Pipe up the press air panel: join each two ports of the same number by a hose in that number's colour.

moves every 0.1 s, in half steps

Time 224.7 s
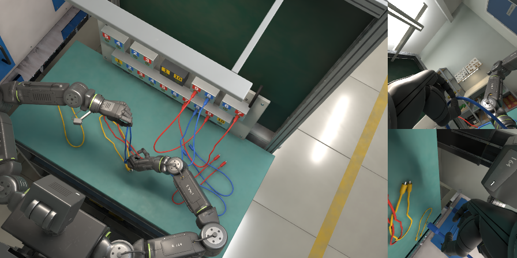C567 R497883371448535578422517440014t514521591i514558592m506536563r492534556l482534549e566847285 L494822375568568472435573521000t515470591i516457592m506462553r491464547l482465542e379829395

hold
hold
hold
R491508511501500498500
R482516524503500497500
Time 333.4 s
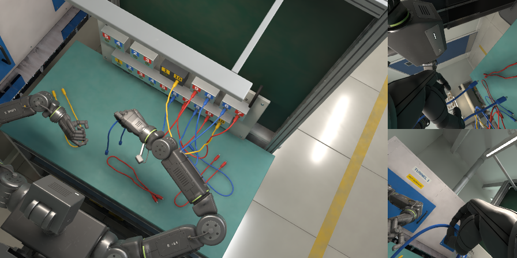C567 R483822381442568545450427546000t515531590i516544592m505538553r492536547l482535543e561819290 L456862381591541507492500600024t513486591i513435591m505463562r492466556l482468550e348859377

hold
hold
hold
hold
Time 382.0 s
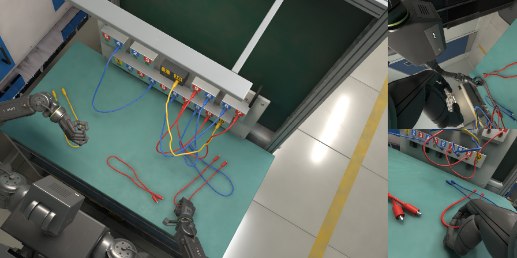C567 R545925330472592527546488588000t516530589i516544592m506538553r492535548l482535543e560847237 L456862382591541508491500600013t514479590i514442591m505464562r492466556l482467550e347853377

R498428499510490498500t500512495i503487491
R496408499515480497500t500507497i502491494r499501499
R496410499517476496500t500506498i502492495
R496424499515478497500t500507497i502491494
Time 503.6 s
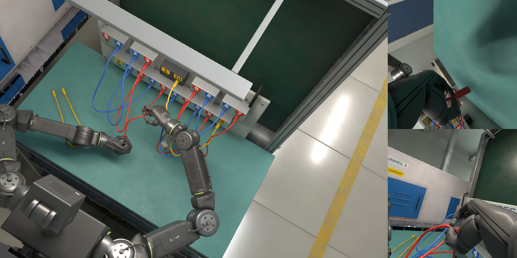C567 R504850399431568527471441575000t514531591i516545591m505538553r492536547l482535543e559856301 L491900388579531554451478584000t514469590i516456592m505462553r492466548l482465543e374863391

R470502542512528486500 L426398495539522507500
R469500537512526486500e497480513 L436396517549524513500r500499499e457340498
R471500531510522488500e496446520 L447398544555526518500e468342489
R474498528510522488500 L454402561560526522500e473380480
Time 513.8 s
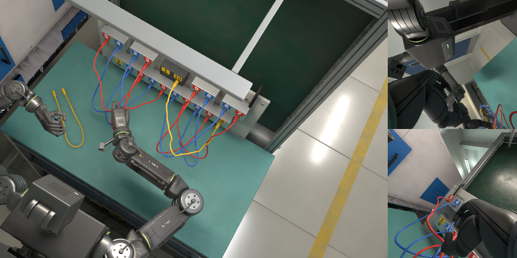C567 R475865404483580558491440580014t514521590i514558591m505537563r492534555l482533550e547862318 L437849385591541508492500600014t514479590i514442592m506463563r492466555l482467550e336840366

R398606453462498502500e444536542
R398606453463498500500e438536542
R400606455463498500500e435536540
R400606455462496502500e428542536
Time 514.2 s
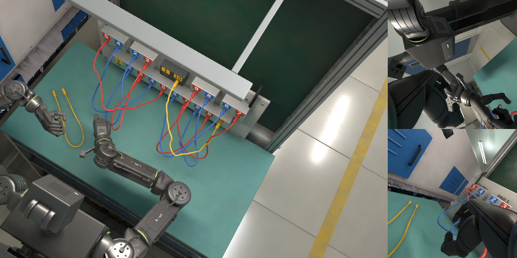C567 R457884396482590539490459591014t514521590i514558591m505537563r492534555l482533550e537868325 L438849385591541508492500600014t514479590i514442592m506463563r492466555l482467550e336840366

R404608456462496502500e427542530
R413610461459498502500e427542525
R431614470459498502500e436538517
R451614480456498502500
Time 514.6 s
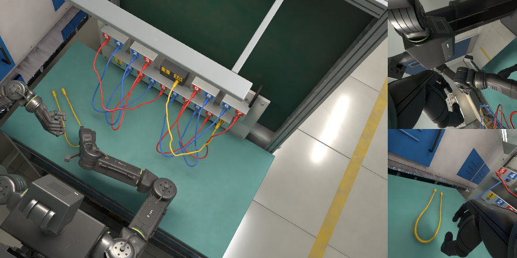C567 R443904389481597516489482598014t514521590i514558591m505537563r492534555l482533550e525876329 L437849385591541508492500600014t514479590i514442592m506463563r492466555l482467550e336840366

R473602488461498503500
R490578494467498501500
R498546499480498502500
hold
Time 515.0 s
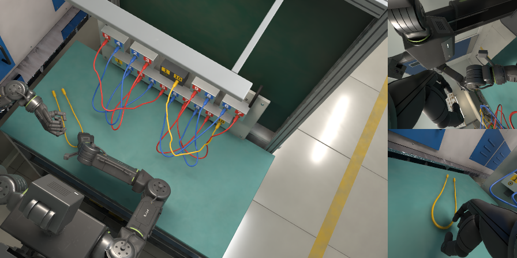C567 R440917388479598498488500599014t514521590i514558591m505537563r492534555l482533550e519880329 L438849385591541508492500600014t514479590i514442592m506463563r492466555l482467550e336840366

R501504498
hold
hold
R490510502
R479524506
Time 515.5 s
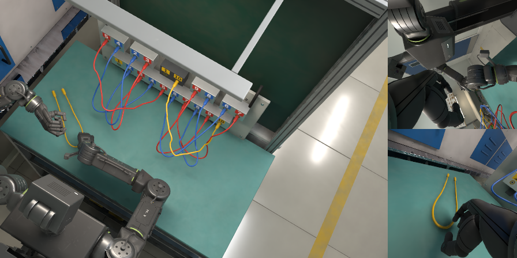C567 R440918389479598497488500599014t514521590i514558591m505537563r492534555l482533550e519880329 L438849385591541508492500600014t514479590i514442592m506463563r492466555l482467550e336840366

R475536508
R479538506
R487534502
R493530499
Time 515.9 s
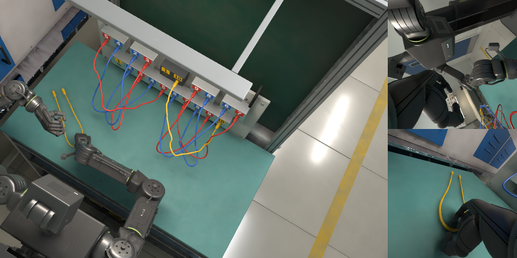C567 R436925390479598497488500599014t514521590i514558591m505537563r492534555l482533550e514883329 L437849385591541508492500600014t514479590i514442592m506463563r492466555l482467550e336840366

R498520499
hold
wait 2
Rt500502501i500498501
Rt500504501i500496501
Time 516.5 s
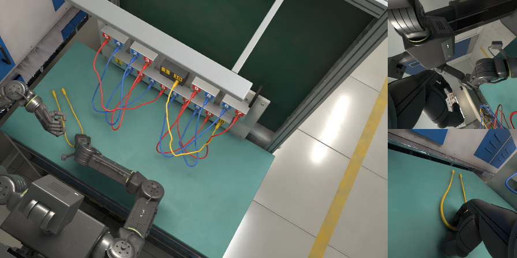C567 R436926390479598497488500599014t514521590i514558591m505537563r492534555l482533550e514884329 L438849385591541508492500600014t514479590i514442592m506463563r492466555l482467550e336840366

Ri500496501
Rt500504500i500495500
Ri501495500
Ri501495500
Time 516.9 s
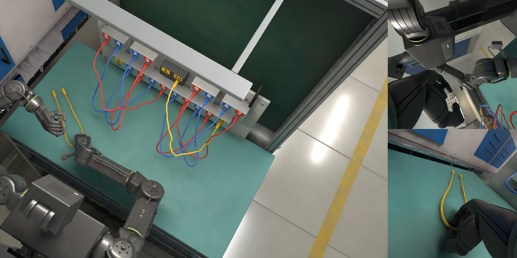C567 R436926390479598497488500599007t515525590i515552591m505537563r492534555l482533550e514884329 L438849385591541508492500600014t514479590i514442592m506463563r492466555l482467550e336840366

Rt500502500i501495500
Rt500503501i500496501
Ri500496501
Rt500503501i500496501
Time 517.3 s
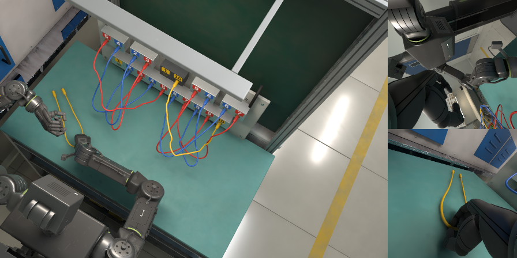C567 R436926390479598497488500599001t515528590i516547592m505537563r492534555l482533550e514884329 L438849385591541508492500600014t514479590i514442592m506463563r492466555l482467550e336840366

Rt500503501i501495500
Rt500504500i501495499
Ri501495499
Rt499502500i499499500
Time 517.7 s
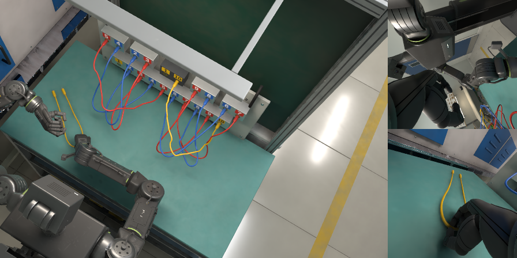C567 R436926390479598497488500599000t515529591i516544592m505537563r492534555l482533550e514884329 L438849385591541508492500600014t514479590i514442592m506463563r492466555l482467550e336840366

Rt500506497i501494496m500500499r500500499
Rt501512494i502489492m500500497r500500498l500500498
Rt501516491i503485489r500500497
Rm500500497l501500498
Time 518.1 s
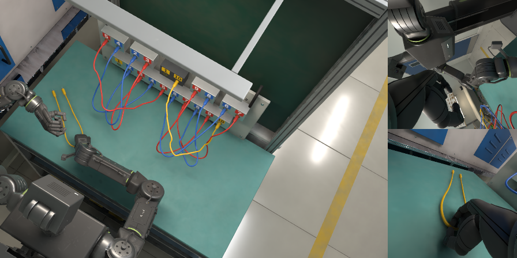C567 R436926390479598497488500599000t516530590i516543592m505537560r492534554l482533548e514884329 L437849385591541508492500600014t514479590i514442592m506463563r492466555l482467550e336840366

Rm500500497r500500498l501501498
Rr500500498
Rm500500497r500500498l500500498
Rr500500498l500500498
Rm500500497r500500498
Rr500500498l500500498
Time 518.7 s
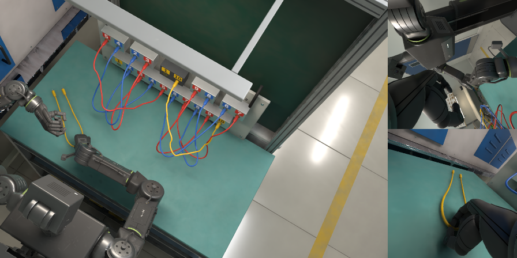C567 R436926390479598498488500599000t516530590i516543592m505537555r492534550l482533545e514884329 L437849385591541508492500600014t514479590i514442592m506463563r492466555l482467550e336840366

R503498497m500500498r500501498l500501498
R503482497m500501498e505486507
R507458495503500500500e512478510
R520428486507496501500t501513493i503487491r500501499l500501499e536472504
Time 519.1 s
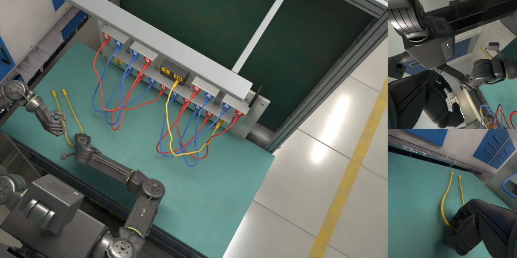C567 R436923390479598498488499599000t516530590i516543592m505538553r492535548l482534543e515882330 L438849385591541508492500600014t514479590i514442592m506463563r492466555l482467550e336839366

R536408473513490503500t500509496i502491494e560470493
R555394460516486506500t500508496i502492495e582466480
R566384453520484507500t500509495i502490494r499501499e595460471
R571378450523482507500t500511495i502489493e596454463
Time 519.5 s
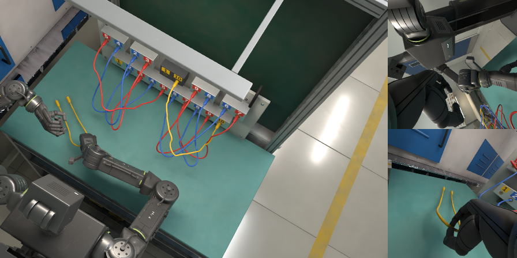C567 R445905384476597507481489597000t515530590i516543592m505538553r492536547l482535543e527877327 L438849385591541508492500600014t514479590i514442592m506463563r492466555l482467550e336840366

R571374450525480508500t501513494i503488492e597450456
R571372456526478509500t501514492i503486490e595444449
R570370460528478510500t501515491i503485489e590442443
R570368467531476510500e583438439
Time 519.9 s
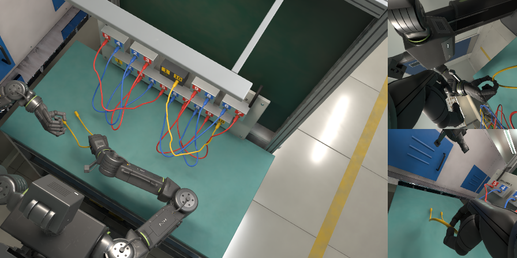C567 R457883377470593519470472591000t516530590i516544592m505538553r491536547l482535542e543868319 L438849385591541508492500600014t514479590i514442592m506463563r492466555l482467550e336840366

R570368473531476510500e581434432
R568366479533474510500
R569366483533474510500
R568364484535474511500
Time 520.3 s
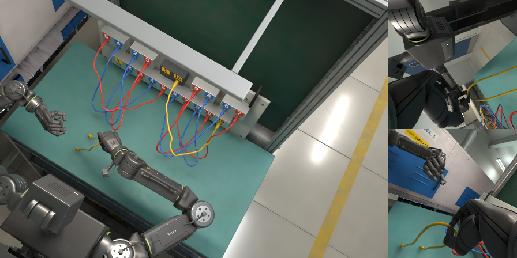C567 R468860374461587531459454579000t516530590i516544592m505538553r491536547l482535542e556857307 L438849385591541508492500600014t514479590i514442592m506463563r492466555l482467550e336840366

R568366487535474511500
R568366487534474513500
R566368487534474513500 L504502495
R563378488532476511500 L523512485
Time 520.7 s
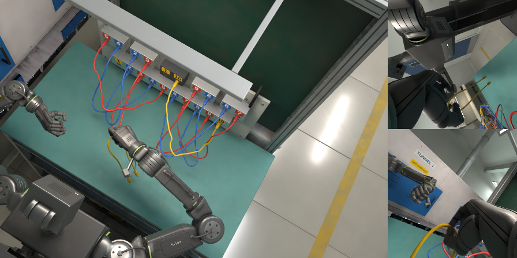C567 R480837373450577540452437561000t516530590i516544592m505538553r491536547l482535542e563848295 L438850384591541508492500600014t514479590i514442592m506463563r492466555l482467550e336840366

R554392488529478509500 L549528470
R542416491522482508500 L580544452
R529440493516488506500e500510500 L600556440e546484554
R517466496509492505500 L597554441
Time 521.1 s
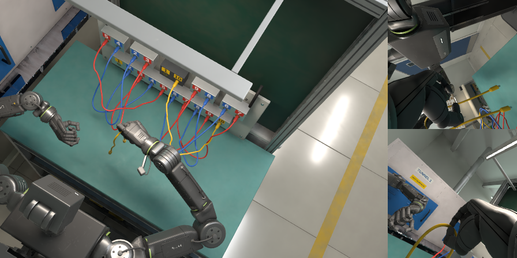C567 R486823372443569545449428547000t516530590i516544592m505538553r491536547l482535542e564848293 L452857377591541507492500600014t514479590i514442592m506463563r492466555l482467550e341839371

L577544449
R501496496 L544528469
L519512484
hold
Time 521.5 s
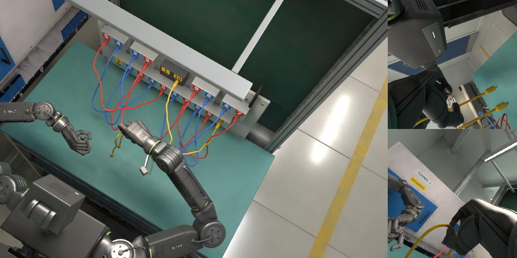C567 R487822371442568545449427546000t516530590i516544592m505538553r491536547l482535542e564848293 L459862372591541508492500600014t514479590i514442592m506463563r492466555l482467550e347837378

hold
hold
hold
hold
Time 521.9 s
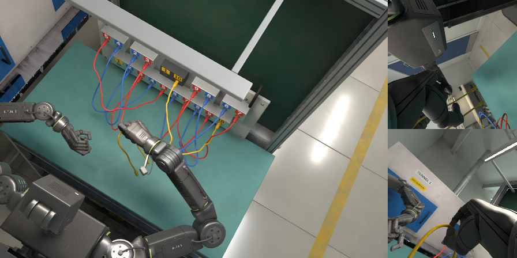C567 R487822371442568545449427546000t516530590i516544592m505538553r491536547l482535542e564848293 L459862372591541508492500600014t514479590i514442592m506463563r492466555l482467550e347837378

R498500499
L498500499
hold
hold
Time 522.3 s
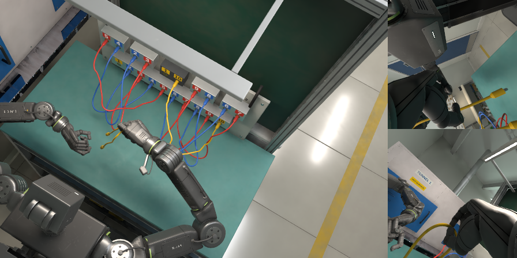C567 R487822372442568545449427546000t516530590i516544592m505538553r491536547l482535542e564849293 L459862372591541508492500600014t514479590i514442592m506463563r492466555l482467550e347837378

hold
hold
hold
hold
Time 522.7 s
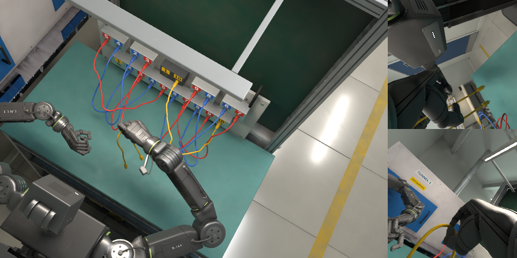C567 R487822372442568545449427546000t516530590i516544592m505538553r491536547l482535542e564849293 L459862372591541508492500600014t514479590i514442592m506463563r492466555l482467550e347837378

hold
hold
hold
hold
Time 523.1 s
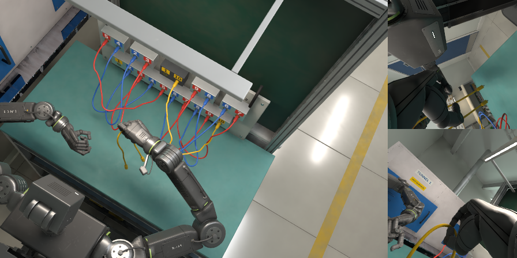C567 R487822372442568545449427546000t516530590i516544592m505538553r491536547l482535542e564848293 L459862372591541508492500600014t514479590i514442592m506463563r492466555l482467550e347837378

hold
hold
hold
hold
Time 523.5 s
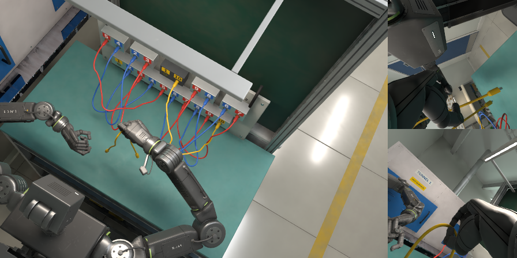C567 R487822372442568545449427546000t516530590i516544592m505538553r491536547l482535542e564848293 L459862372591541508492500600014t514479590i514442592m506463563r492466555l482467550e347837378

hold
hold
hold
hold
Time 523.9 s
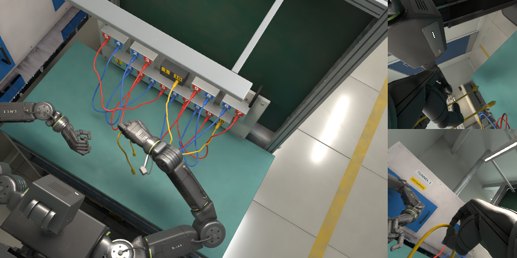C567 R487822372442568545449427546000t516530590i516544592m505538553r491536547l482535542e564848293 L459862372591541508492500600014t514479590i514442592m506463563r492466555l482467550e347837378

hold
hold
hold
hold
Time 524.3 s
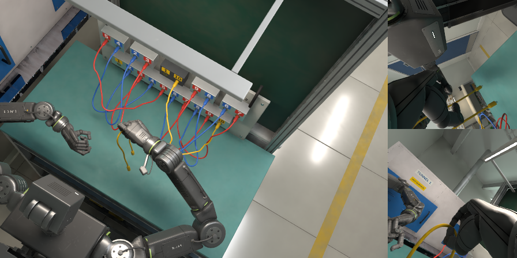C567 R487822372442568545449427546000t516530590i516544592m505538553r491536547l482535542e564849293 L459862372591541508492500600014t514479590i514442592m506463563r492466555l482467550e347837378

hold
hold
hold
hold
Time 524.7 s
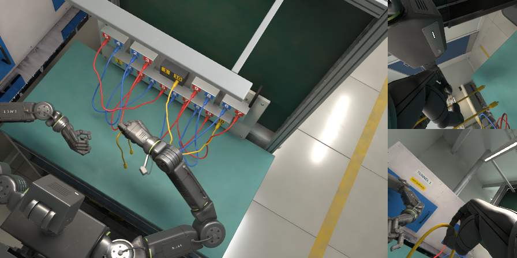C567 R487822372442568545449427546000t516530590i516544592m505538553r491536547l482535542e564849293 L459862372591541508492500600014t514479590i514442592m506463563r492466555l482467550e347837378

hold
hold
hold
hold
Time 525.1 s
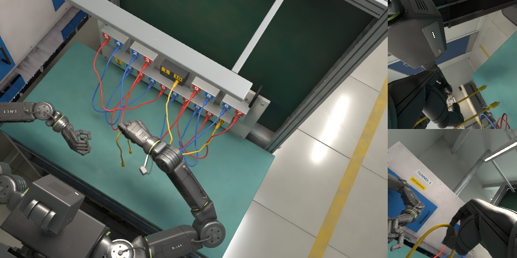C567 R487822372442568545449427546000t516530590i516544592m505538553r491536547l482535542e564849293 L459862372591541508492500600014t514479590i514442592m506463563r492466555l482467550e347837378

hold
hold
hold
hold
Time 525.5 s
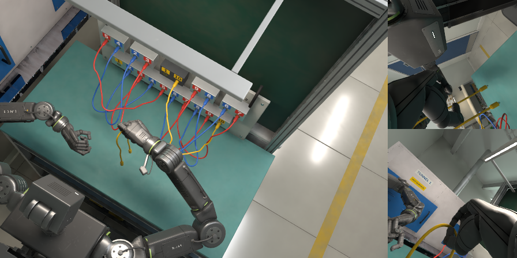C567 R487822372442568545449427546000t516530590i516544592m505538553r491536547l482535542e564849293 L459862372591541508492500600014t514479590i514442592m506463563r492466555l482467550e347837378

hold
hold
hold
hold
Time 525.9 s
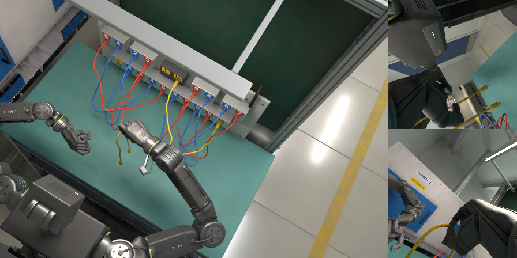C567 R487822372442568545449427546000t516530590i516544592m505538553r491536547l482535542e564849293 L459862372591541508492500600014t514479590i514442592m506463563r492466555l482467550e347837378

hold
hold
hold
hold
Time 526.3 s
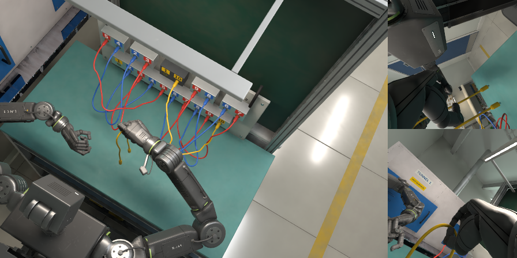C567 R487822372442568545449427546000t516530590i516544592m505538553r491536547l482535542e564849293 L459862372591541508492500600014t514479590i514442592m506463563r492466555l482467550e347837378

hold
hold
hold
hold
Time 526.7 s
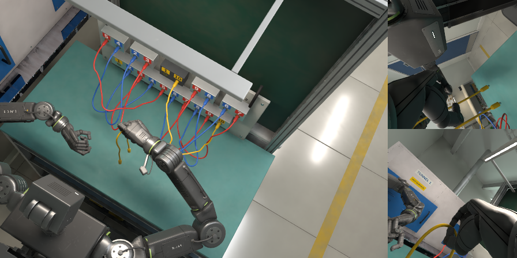C567 R487822372442568545449427546000t516530590i516544592m505538553r491536547l482535542e564849293 L459862372591541508492500600014t514479590i514442592m506463563r492466555l482467550e347837378

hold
L520514501504506498500
L539530507508510496500
L562550510513516498500
L576560515517520496500
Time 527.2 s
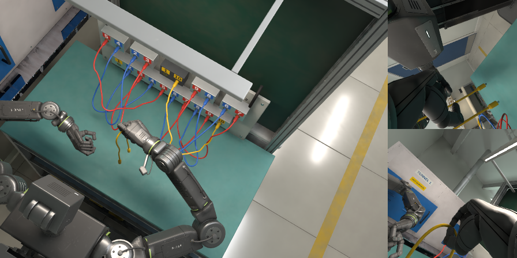C567 R487822372442568545449427546000t516530590i516544592m505538553r491536547l482535542e564848293 L464866373592539504497497600014t514479590i514442592m506463563r492466555l482467550e353837383

L585566514518524497500e602506565
L583566513519524495500
R498498496 L572556511517520496500
L556544508514514496500
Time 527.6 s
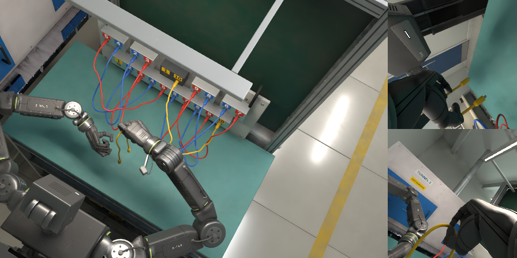C567 R487822372442568545449427546000t516530590i516544592m505538553r491536547l482535542e564849293 L479878376593537495510486599014t514479590i514442592m506463563r492466555l482467550e370839393

L535526506510508498500
L516512500
hold
hold
